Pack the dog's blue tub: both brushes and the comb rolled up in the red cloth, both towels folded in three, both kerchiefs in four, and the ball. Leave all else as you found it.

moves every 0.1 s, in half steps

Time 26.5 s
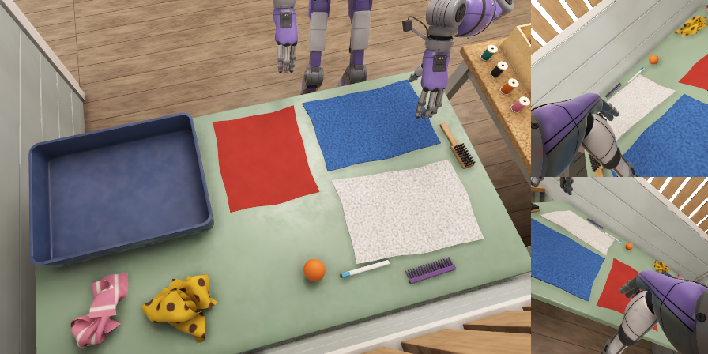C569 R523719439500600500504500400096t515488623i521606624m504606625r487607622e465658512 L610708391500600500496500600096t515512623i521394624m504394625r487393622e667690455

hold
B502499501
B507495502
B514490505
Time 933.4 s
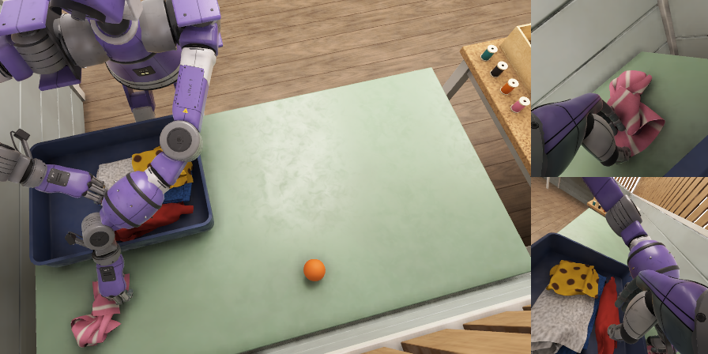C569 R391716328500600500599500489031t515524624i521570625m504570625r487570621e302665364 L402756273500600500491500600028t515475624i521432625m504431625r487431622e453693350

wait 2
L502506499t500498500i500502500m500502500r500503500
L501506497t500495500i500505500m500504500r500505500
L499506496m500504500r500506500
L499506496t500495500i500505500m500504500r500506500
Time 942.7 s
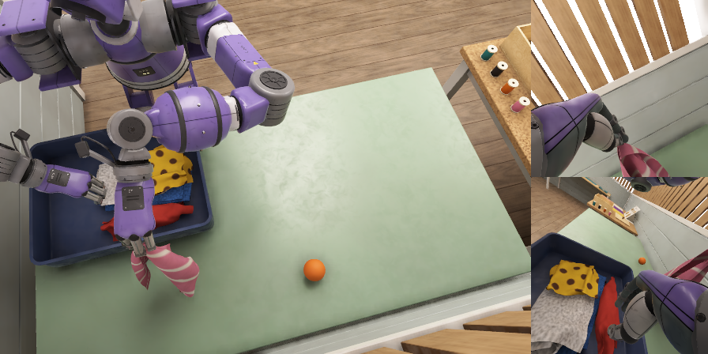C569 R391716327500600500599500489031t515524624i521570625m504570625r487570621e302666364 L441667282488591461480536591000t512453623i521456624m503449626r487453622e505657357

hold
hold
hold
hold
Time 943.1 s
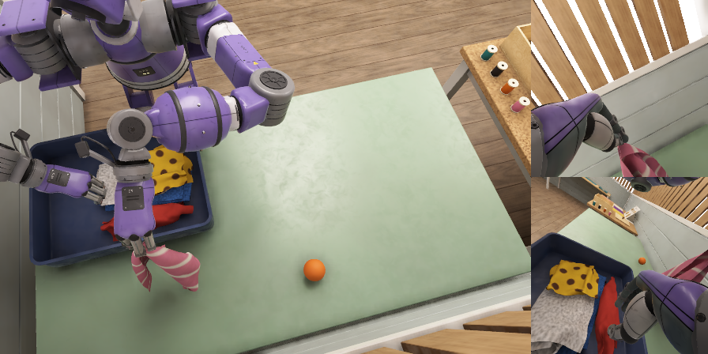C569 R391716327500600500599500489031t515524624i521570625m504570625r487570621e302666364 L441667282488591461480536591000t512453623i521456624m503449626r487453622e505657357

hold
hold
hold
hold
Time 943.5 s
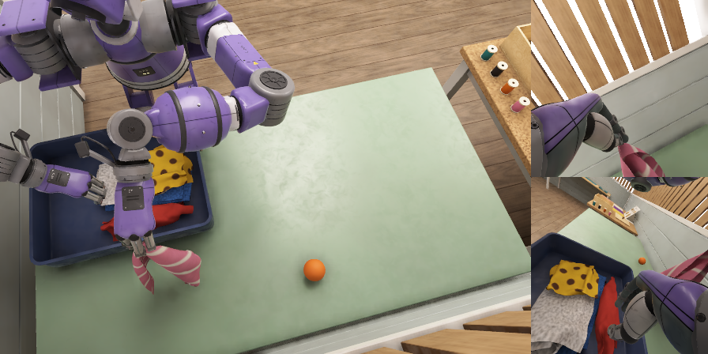C569 R391716327500600500599500489031t515524624i521570625m504570625r487570621e302666364 L441667282488591461480536591000t512453623i521456624m503449626r487453622e505657357

hold
hold
hold
hold
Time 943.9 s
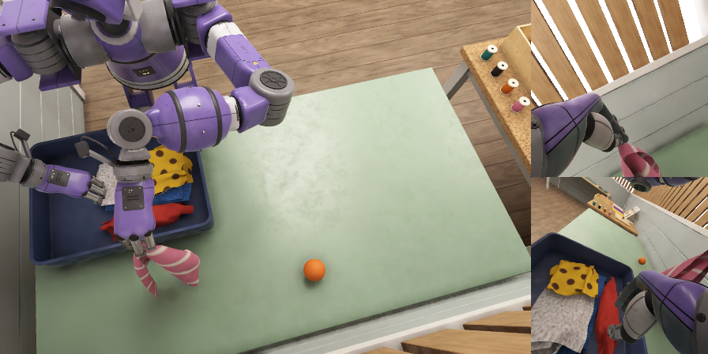C569 R391716327500600500599500489031t515524624i521570625m504570625r487570621e302666364 L441667282488591461480536591000t512453623i521456624m503449626r487453622e505657357

hold
hold
hold
hold
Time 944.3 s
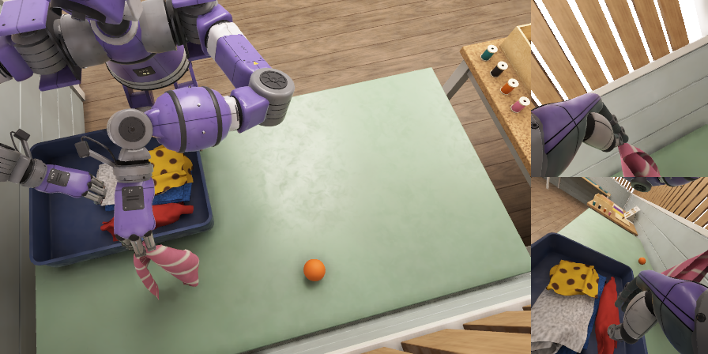C569 R391716327500600500599500489031t515524624i521570625m504570625r487570621e302666364 L441667282488591461480536591000t512453623i521456624m503449626r487453622e505657357

hold
hold
hold
hold
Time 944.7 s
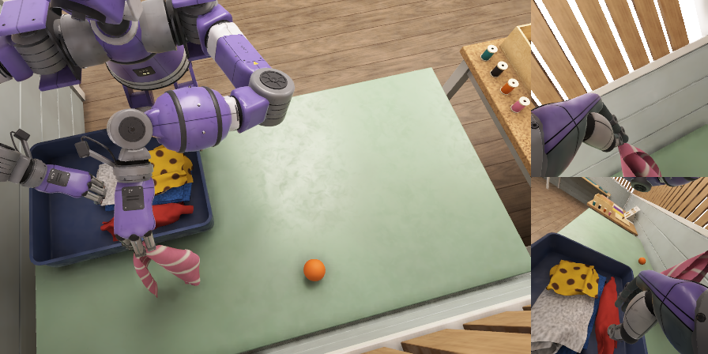C569 R391716327500600500599500489031t515524624i521570625m504570625r487570621e302666364 L441667282488591461480536591000t512453623i521456624m503449626r487453622e505657357

hold
hold
hold
hold
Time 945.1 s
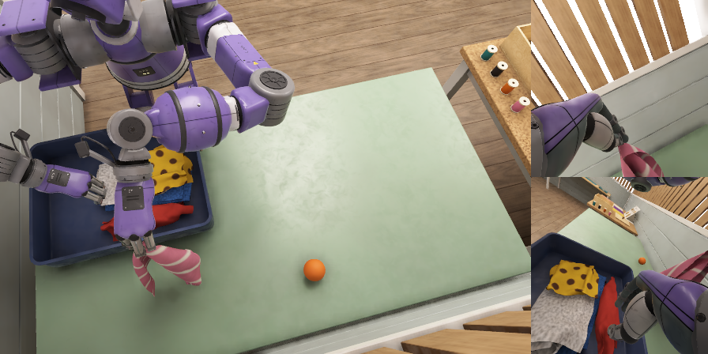C569 R391716327500600500599500489031t515524624i521570625m504570625r487570621e302666364 L441667282488591461480536591000t512453623i521456624m503449626r487453622e505657357

hold
hold
hold
hold
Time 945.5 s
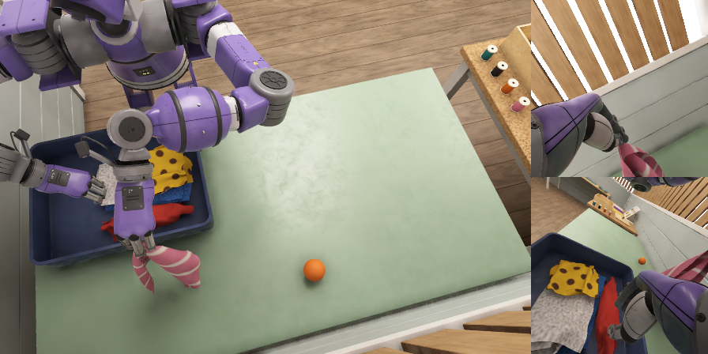C569 R391716327500600500599500489031t515524624i521570625m504570625r487570621e302666364 L441667282488591461480536591000t512453623i521456624m503449626r487453622e505657357

hold
hold
hold
hold
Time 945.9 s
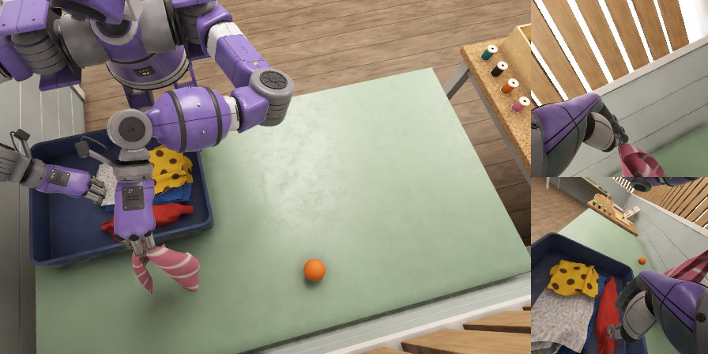C569 R391716327500600500599500489031t515524624i521570625m504570625r487570621e302666364 L441667282488591461480536591000t512453623i521456624m503449626r487453622e505657357

hold
hold
hold
hold
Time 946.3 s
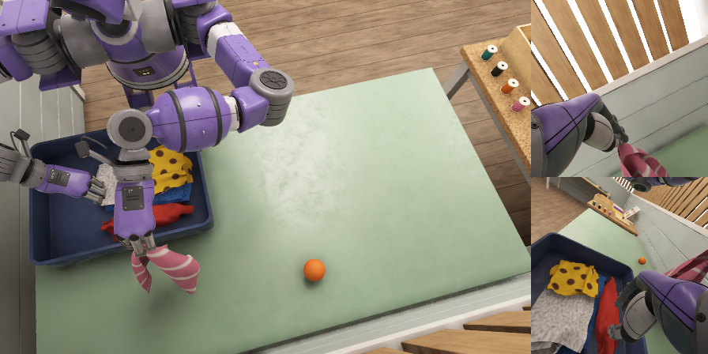C569 R391716327500600500599500489031t515524624i521570625m504570625r487570621e302666364 L441667282488591461480536591000t512453623i521456624m503449626r487453622e505657357

hold
hold
hold
hold
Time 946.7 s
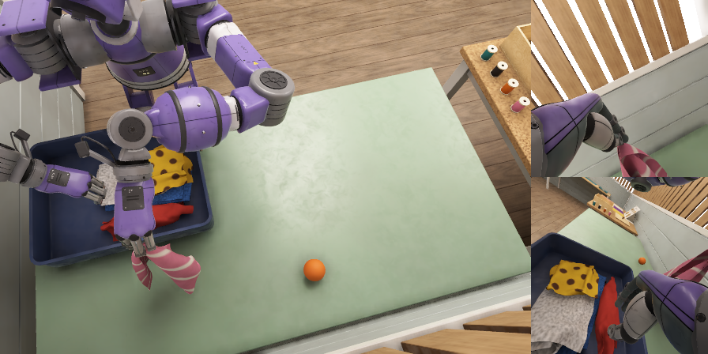C569 R391716327500600500599500489031t515524624i521570625m504570625r487570621e302666364 L441667282488591461480536591000t512453623i521456624m503449626r487453622e505657357

hold
hold
hold
hold
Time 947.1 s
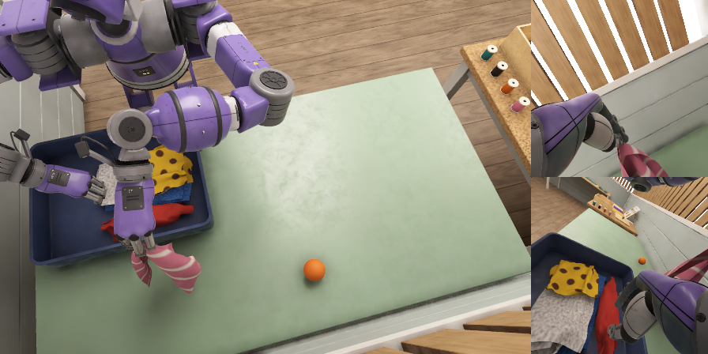C569 R391716327500600500599500489031t515524624i521570625m504570625r487570621e302666364 L441667282488591461480536591000t512453623i521456624m503449626r487453622e505657357

hold
hold
hold
hold
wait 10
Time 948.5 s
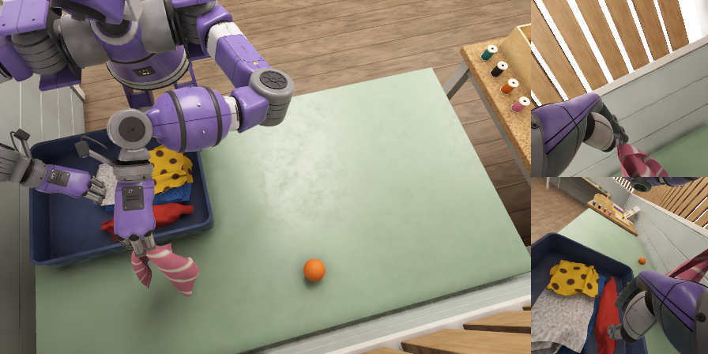C569 R391716327500600500599500489031t515524624i521570625m504570625r487570621e302666364 L441667282488591461480536591000t512453623i521456624m503449626r487453622e505657357

hold
hold
hold
hold
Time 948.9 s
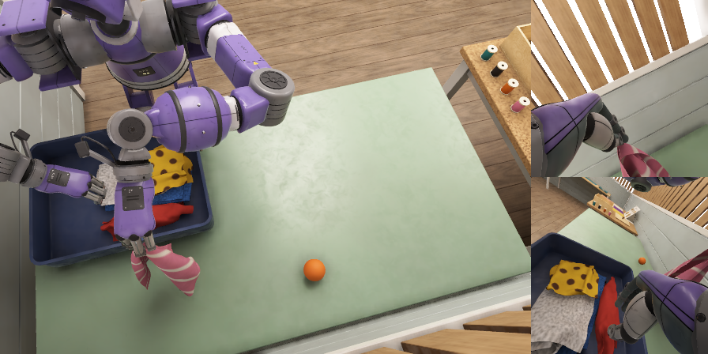C569 R391716327500600500599500489031t515524624i521570625m504570625r487570621e302666364 L441667282488591461480536591000t512453623i521456624m503449626r487453622e505657357

hold
hold
hold
hold
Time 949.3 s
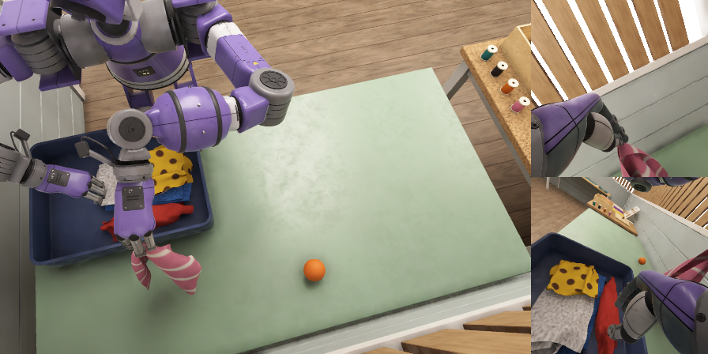C569 R391716327500600500599500489031t515524624i521570625m504570625r487570621e302666364 L441667282488591461480536591000t512453623i521456624m503449626r487453622e505657357

hold
hold
hold
hold
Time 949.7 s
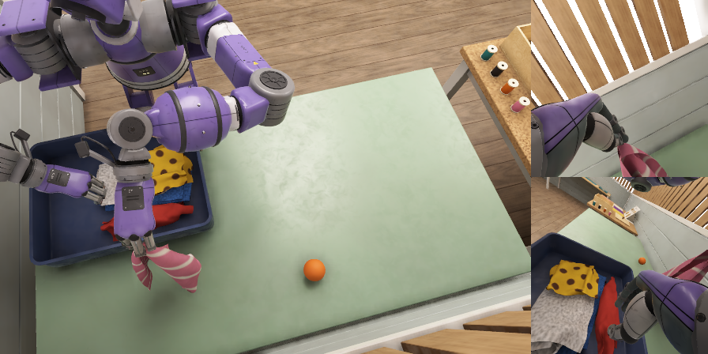C569 R391716327500600500599500489031t515524624i521570625m504570625r487570621e302666364 L441667282488591461480536591000t512453623i521456624m503449626r487453622e505657357

hold
hold
hold
hold
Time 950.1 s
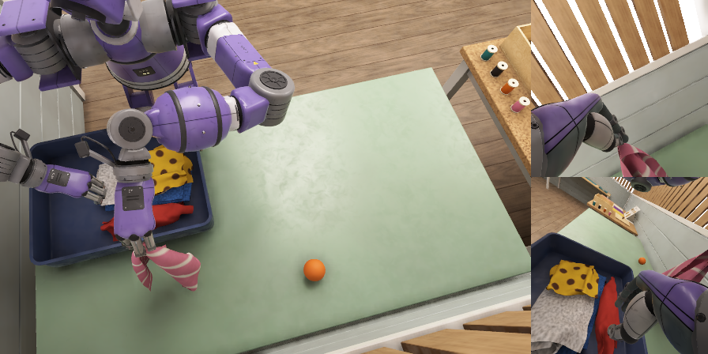C569 R391716327500600500599500489031t515524624i521570625m504570625r487570621e302666364 L441667282488591461480536591000t512453623i521456624m503449626r487453622e505657357

hold
hold
hold
R505498489500514500500 L518492505496498498500e515490512
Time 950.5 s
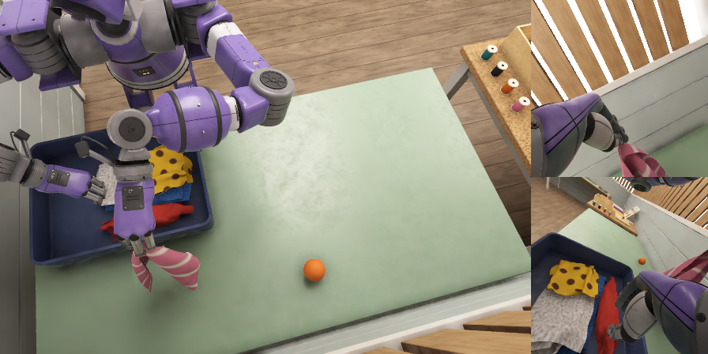C569 R391716327500600500599500489031t515524624i521570625m504570625r487570621e302666364 L441667282488591461480536591000t512453623i521456624m503449626r487453622e505657357

R510496479502530499500 L537486511493496493500
R513496477501536497500 L546484517492494491500
R512496478501534497500 L544486516493494493500
R513494477499534496500 L544484516491496494500
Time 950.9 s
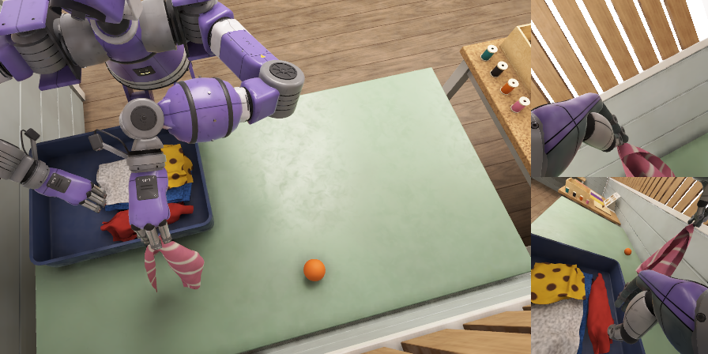C569 R393715323502600501594499465031t515524624i521570625m504570625r487570621e303665362 L450664284495589455478543588000t512453623i521456624m503449626r487453622e511656361

R516494477501534494500 L543484517490496492500
R517496479501534494500 L543488517493496493500
R515496480501534494500 L542488515494496492500
R517496482502534492500 L542490515494496492500e528494527
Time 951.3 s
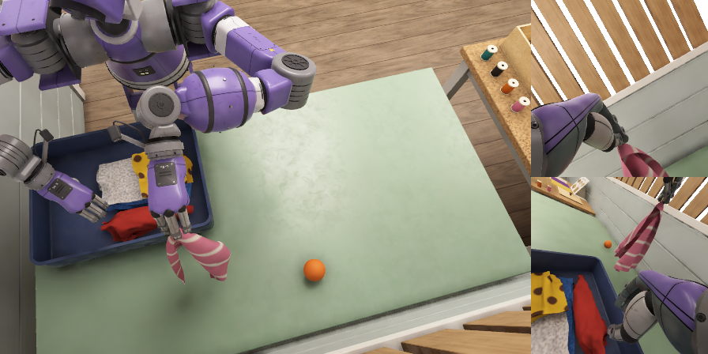C569 R397714318506600500582495442031t515524624i521570625m504570625r487570621e305665360 L460661288501586450479549584000t512453623i521456624m503449626r487453622e518656367

R519496482503534491500 L541492518494496494500e526494528
R520494484505532489500 L540494519496496493500
R522494485507530488500 L536496517497498495500
R520496487508530487500 L532496515497498495500
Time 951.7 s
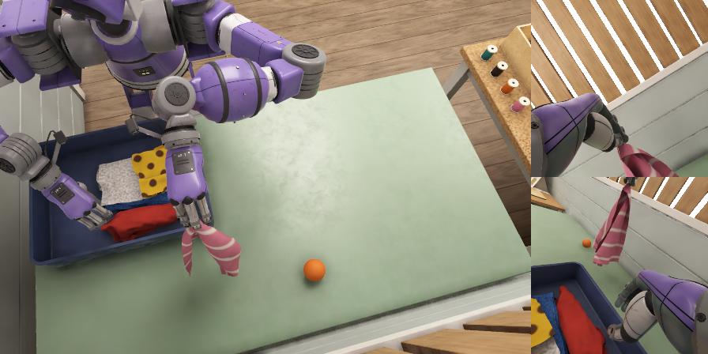C569 R401713314514599502565492424031t515524624i521570625m504570625r487570621e307665356 L469659291506584447479553582000t512453623i521456624m503449626r487453622e524656373

R519496489510530486500 L529498514498498494500
R519496489512528482500e511496488 L527498515498498494500
R520496491514526481500 L525498515
R520496491514524481500 L522498514498500497500
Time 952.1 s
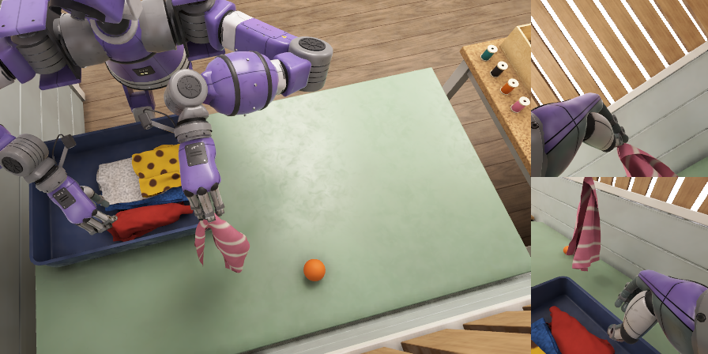C569 R406712312527596506546493412031t515524624i521570625m504570625r487570621e309664353 L475659295510583445480556581000t512453623i521456624m503449626r487453622e528656378

R522498493514524478500 L522500514499500496500
R523498494516522477500 L523498516499498496500
R523498494515520475500 L521498517
R524500496515518475500 L522498519499500498500
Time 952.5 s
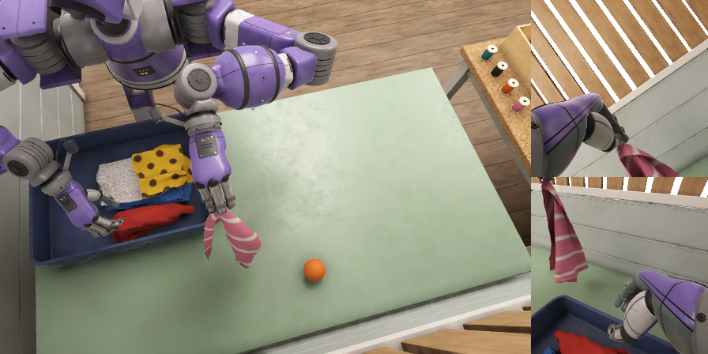C569 R412711311545589511529497404031t515524624i521570625m504570625r487570621e311666351 L480658298513582445481557580000t512453623i521456624m503449626r487453622e531657382

R526500499514514474500 L522500519
R527502501511512471500 L523500523
R530504501510508469500 L522500526
R531506503511506466500 L522500529
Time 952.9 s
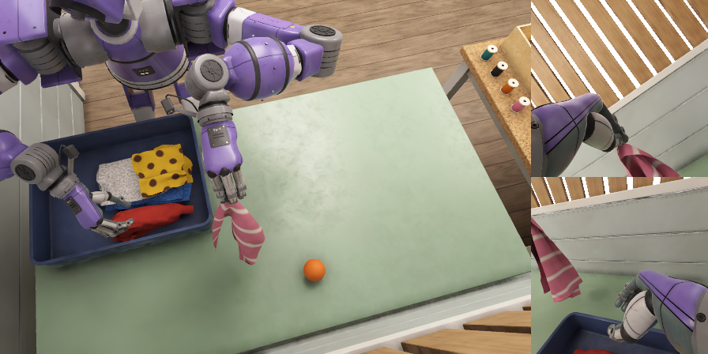C569 R419711311563576514521501402031t515524624i521570625m504570625r487570621e311670351 L485658303513582444481557580000t512453623i521456624m503449626r487453622e535658388

R531508503511504466500e503522498 L519500528
R531510503508502466500e503526498 L517500529e514496534
R531510503506502467500 L516500530
R531510506506500467500 L515500533
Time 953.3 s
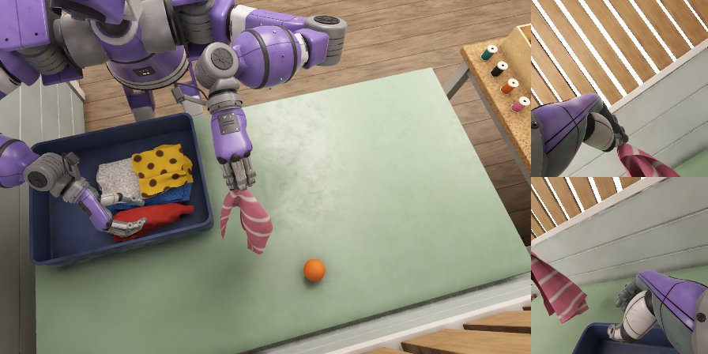C569 R427712311581557517519502402031t515524624i521570625m504570625r487570621e312676350 L489658309513582444481557580000t512453623i521456624m503449626r487453622e538658396

R531510506505498465500 L514502532
R531512506504496463500 L513500530
R529512507502494467500 L509500528
R517508503501496480500 L507500517
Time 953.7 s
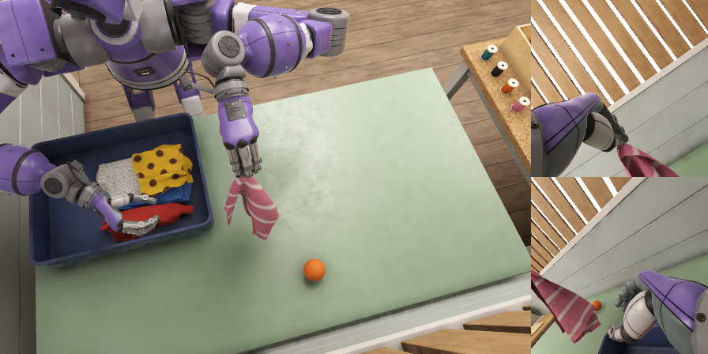C569 R434713313592534522523500403031t515524624i521570625m504570625r487570621e314689351 L491658316513582444481557580000t512453623i521456624m503449626r487453622e540659403

hold
L500500500
hold
hold
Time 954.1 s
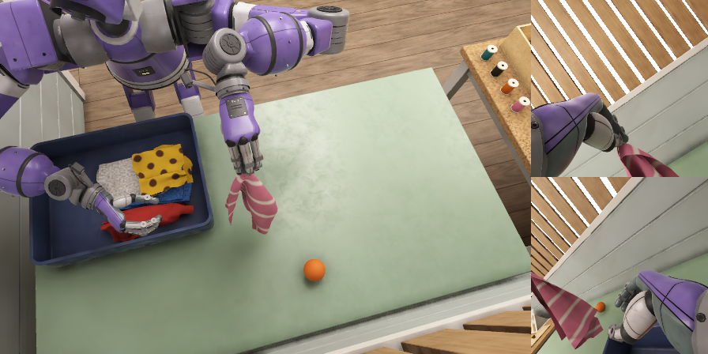C569 R434714313592531522523500403031t515524624i521570625m504570625r487570621e315692352 L492658317513582444481557580000t512453623i521456624m503449626r487453622e540659404

hold
hold
hold
hold
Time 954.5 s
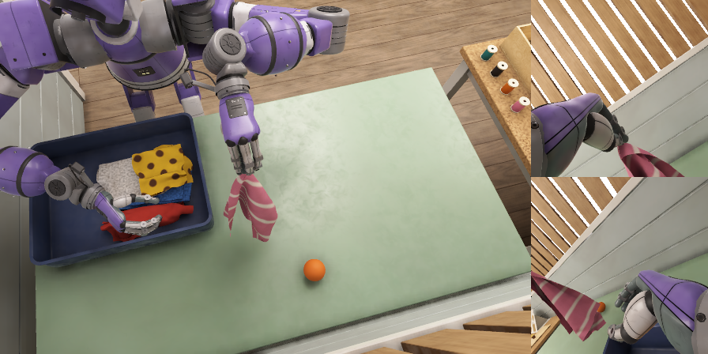C569 R434714313592531522523500403031t515524624i521570625m504570625r487570621e315692352 L492658317513582444481557580000t512453623i521456624m503449626r487453622e540659404

hold
hold
hold
hold
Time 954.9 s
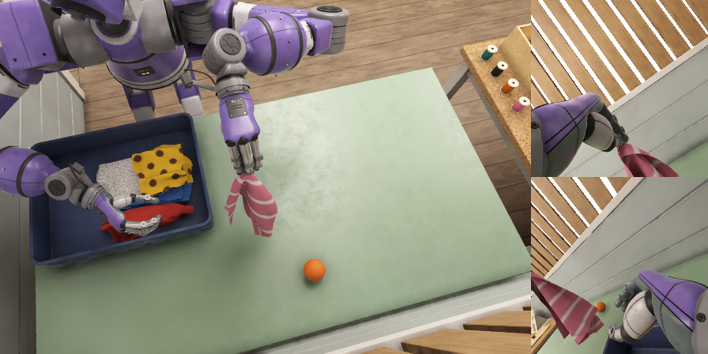C569 R434714313592531522523500403031t515524624i521570625m504570625r487570621e315692352 L492658317513582444481557580000t512453623i521456624m503449626r487453622e540659404

hold
hold
hold
hold
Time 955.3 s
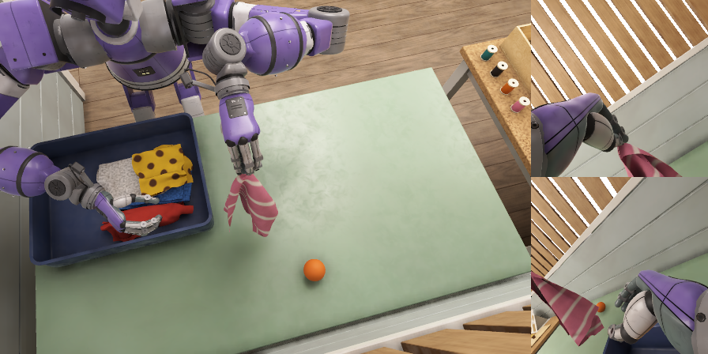C569 R434714313592531522523500403031t515524624i521570625m504570625r487570621e315692352 L492658317513582444481557580000t512453623i521456624m503449626r487453622e540659404

hold
hold
hold
hold
